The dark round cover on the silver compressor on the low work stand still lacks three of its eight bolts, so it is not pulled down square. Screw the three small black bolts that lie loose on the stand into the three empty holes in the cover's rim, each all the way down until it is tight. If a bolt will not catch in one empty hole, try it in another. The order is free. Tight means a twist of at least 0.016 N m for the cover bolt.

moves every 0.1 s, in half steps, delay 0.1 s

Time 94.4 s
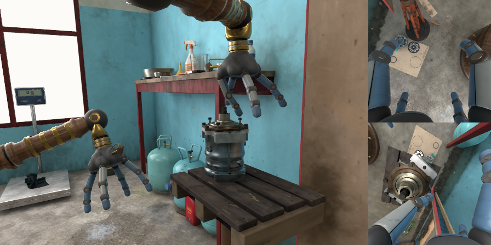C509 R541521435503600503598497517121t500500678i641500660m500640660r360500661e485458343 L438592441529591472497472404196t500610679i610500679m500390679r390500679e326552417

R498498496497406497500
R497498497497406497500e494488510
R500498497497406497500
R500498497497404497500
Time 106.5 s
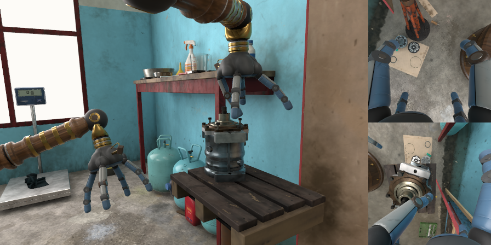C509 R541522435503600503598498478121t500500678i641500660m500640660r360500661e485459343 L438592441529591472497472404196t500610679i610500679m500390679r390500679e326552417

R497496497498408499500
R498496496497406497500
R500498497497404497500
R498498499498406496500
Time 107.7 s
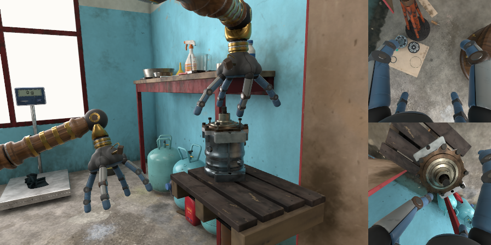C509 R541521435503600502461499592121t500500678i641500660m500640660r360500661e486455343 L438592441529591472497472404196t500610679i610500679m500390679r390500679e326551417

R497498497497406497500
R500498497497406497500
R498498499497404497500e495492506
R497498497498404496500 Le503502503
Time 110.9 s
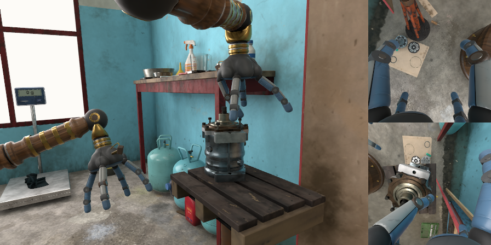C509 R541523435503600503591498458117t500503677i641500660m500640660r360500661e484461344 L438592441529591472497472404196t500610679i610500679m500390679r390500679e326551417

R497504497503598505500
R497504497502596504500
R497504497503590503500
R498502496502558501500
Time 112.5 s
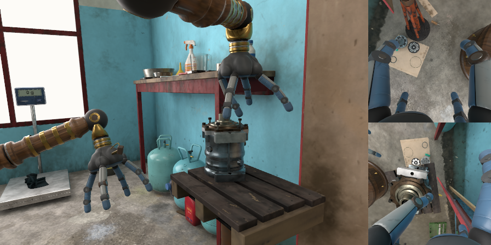C509 R541522435502600503593499463121t500500678i641500660m500640660r360500661e484460344 L438592441529591472497472404196t500610679i610500679m500390679r390500679e326551417

R497498497498406496500
R498498496497406497500
R500498497498406499500
R500498497498404499500
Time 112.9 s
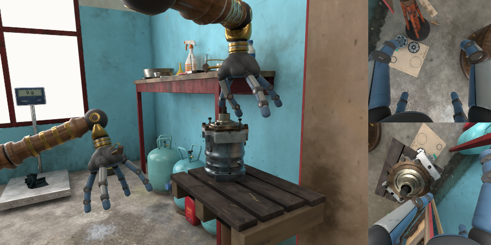C509 R541522435503600503594497535121t500500678i641500660m500640660r360500661e485459344 L438592441529591472497472404196t500610679i610500679m500390679r390500679e326552417

R498498496497404497500e495486506
R498498496498406496500
R498496496498406496500
R498498496497406497500
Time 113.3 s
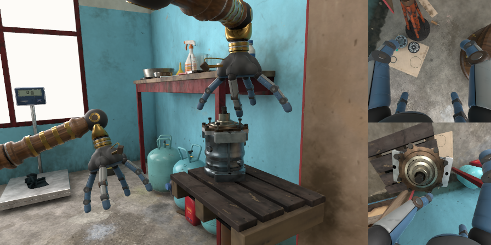C509 R541522435503600503554496584121t500500678i641500660m500640660r360500661e485457343 L438592441529591472497472404196t500610679i610500679m500390679r390500679e326551417

R498498499497406497500
R498498499498406496500
R498498496498406496500
R498498496497404497500e495490506
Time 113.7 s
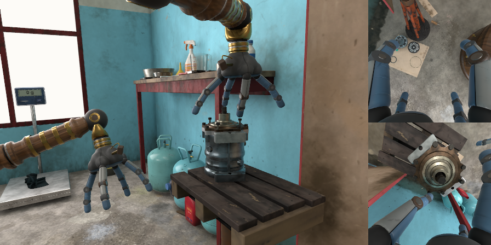C509 R541522435503600503475498597121t500500678i641500660m500640660r360500661e485457344 L438592441529591472497472404196t500610679i610500679m500390679r390500679e326551417

R497498497497404497500
R498496499498406496500
R498498496498406496500
R498498496498406496500e500492503
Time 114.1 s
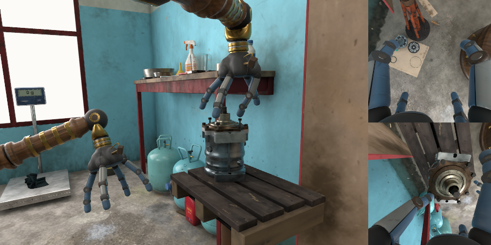C509 R541522435503600503417501555121t500500678i641500660m500640660r360500661e486456343 L438592441529591472497472404196t500610679i610500679m500390679r390500679e326552417

R497498497497406497500
R500498497498406496500
R497500497498406496500
R498502496498430499500
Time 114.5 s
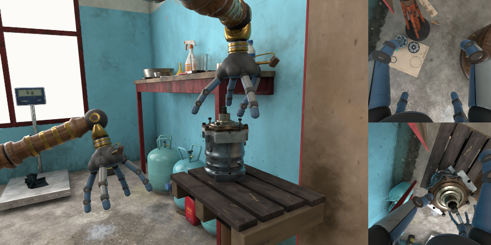C509 R541522435504600503401504486121t500500678i641500660m500640660r360500661e486455342 L438592441529591472497472404196t500610679i610500679m500390679r390500679e326551417

R498508496500470500500
R500510497500520500500
R500506497502566501500
R498506496503590503500
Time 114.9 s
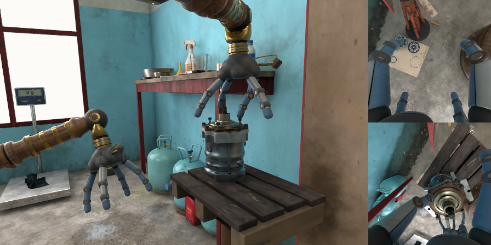C509 R541523435504600503403504477119t500501678i641500660m500640660r360500661e486455342 L438592441529591472497472404196t500610679i610500679m500390679r390500679e326551417

R497504497503598503500
R497504497502598504500
R497504497502598504500
R498504496503598503500
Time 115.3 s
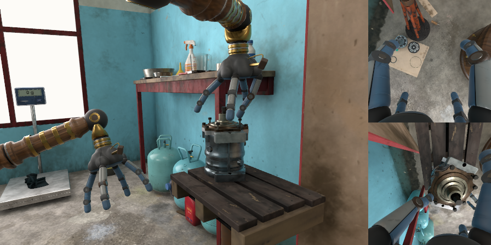C509 R541523435503600502412502547119t500502677i641500660m500640660r360500661e485457343 L438592441529591472497472404196t500610679i610500679m500390679r390500679e326551417

R498504496503598503500
R498504496503596503500
R497504497503596503500
R497504497505598504500
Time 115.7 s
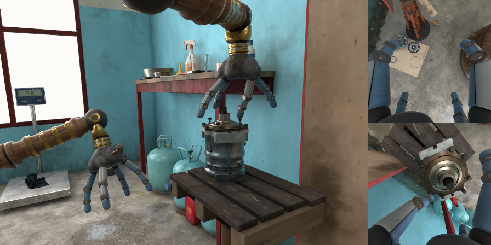C509 R541523435503600502466499594118t500502677i641500660m500640660r360500661e485459344 L438592441529591472497472404196t500610679i610500679m500390679r390500679e326551417

R498504496505598504500e496500507
R498504496502596504500 Le504502501
R498504496502596504500
R497504497503598503500
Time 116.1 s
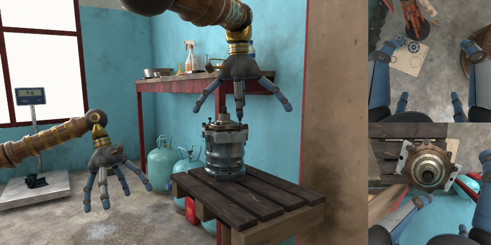C509 R541523435502600502538497593118t500503677i641500660m500640660r360500661e484459345 L438593441529592472497472404196t500610679i610500679m500390679r390500679e326551417

R498504499503598503500
R497504497503596503500e495502509
R498504496503596503500
R500504497503598503500
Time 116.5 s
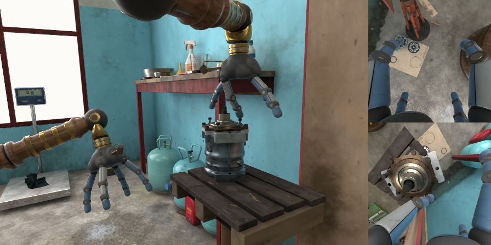C509 R541523435503600503590497544118t500503677i641500660m500640660r360500661e484461345 L438592441529591472497472404196t500610679i610500679m500390679r390500679e326551417

R498504496505598504500
R498502496505596504500
R498502496503596503500e496502507
R497504497502598504500
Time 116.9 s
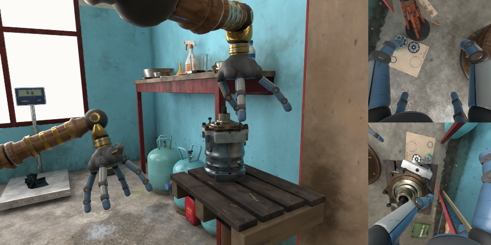C509 R541523435502600504596499472117t500503677i641500660m500640660r360500661e483463345 L438592441529591472497472404196t500610679i610500679m500390679r390500679e326552417

R498502496503598503500
R498502496503598503500
R498504496503596503500
R497504497503584503500e496502505
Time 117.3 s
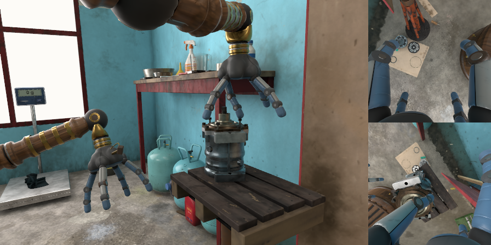C509 R541523435503600503560501420117t500503677i641500660m500640660r360500661e483464345 L438592441529591472497472404196t500610679i610500679m500390679r390500679e326551417

R497504497502548501500
R498502496500516500500
hold
hold
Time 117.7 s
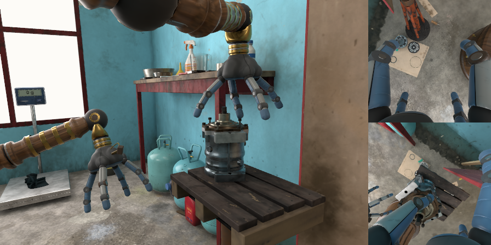C509 R541523435503600503524502403117t500503677i641500660m500640660r360500661e483464345 L438592441529591472497472404196t500610679i610500679m500390679r390500679e326551417

R498496496
R498490496500494500500
R498490499500460500500e503478500
R498492499498424499500e504472498
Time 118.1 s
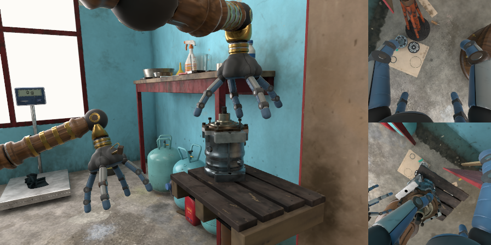C509 R541522435503600503531502405120t500500678i641500660m500640660r360500661e483464345 L438592441529591472497472404196t500610679i610500679m500390679r390500679e326551417

R501494496498408496500e504480501
R498496496497404497500
R498498496498404499500
R497500497498406499500
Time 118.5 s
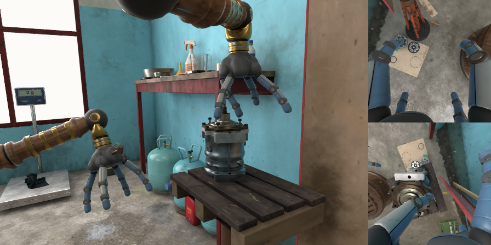C509 R541522435503600503585499447121t500500678i641500660m500640660r360500661e484460344 L438592441529591472497472404196t500610679i610500679m500390679r390500679e326552417

R498498496498406496500
R498498499498406496500
R500498497497406497500e494484508
R498498496497404497500
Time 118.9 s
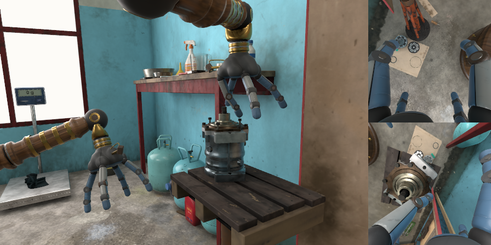C509 R541522435502600503599497517121t500500678i641500660m500640660r360500661e485460344 L438592441529591472497472404196t500610679i610500679m500390679r390500679e326552417

R498496496497404497500
R498498496497406497500
R500498497498406496500
R500498497498406496500
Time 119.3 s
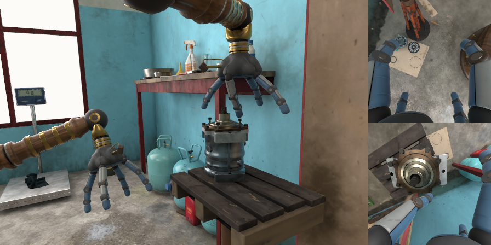C509 R541522435502600503562496579121t500500678i641500660m500640660r360500661e485458344 L438592441529591472497472404196t500610679i610500679m500390679r390500679e326552417

R498498496497406497500e495490506
R497498497497406497500
R498498496497406497500
R497498497498404496500
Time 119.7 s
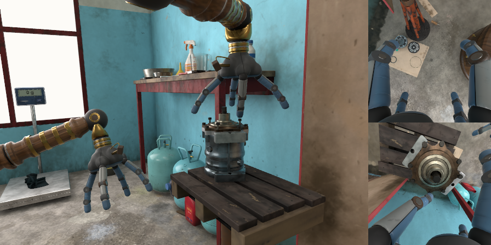C509 R541522435503600502493498600121t500500678i641500660m500640660r360500661e485457344 L438592441529591472497472404196t500610679i610500679m500390679r390500679e326552417

R500498497498404496500e499492504
R500498497497406497500
R497496497497406497500
R497498497498406496500
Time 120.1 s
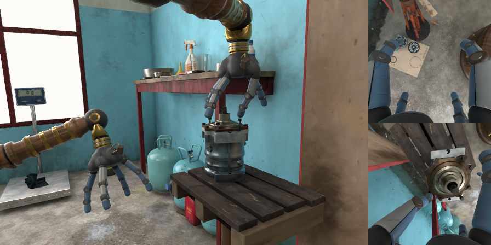C509 R541522435503600502428500570121t500500678i641500660m500640660r360500661e486456343 L438592441529591472497472404196t500610679i610500679m500390679r390500679e326552417

R498498496498406496500
R498498496497404497500e496490505
R498498499497404497500
R500496497498406496500
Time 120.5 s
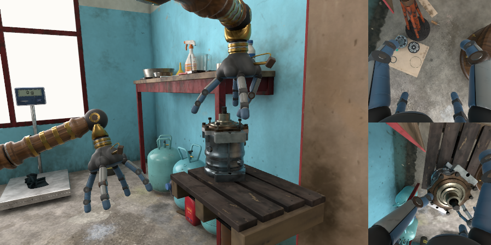C509 R541522435503600502400503503121t500500678i641500660m500640660r360500661e486456342 L438592441529591472497472404196t500610679i610500679m500390679r390500679e326551417

R497502497500432497500
R498510496500470500500
R500510497502520501500
R497506497502566501500
